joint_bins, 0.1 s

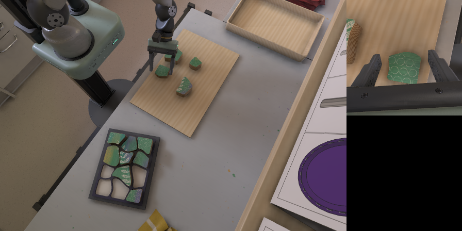R joints -67 41 -31 130 149 -32 139, 375 113 47, 21 -58 -79, -94 -34 0, 73. Torso joints 528. Camera 673 -229 758, -20 26 -94, 85 53 -3

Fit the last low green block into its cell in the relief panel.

128 130 128 128 128 129 129 170 128
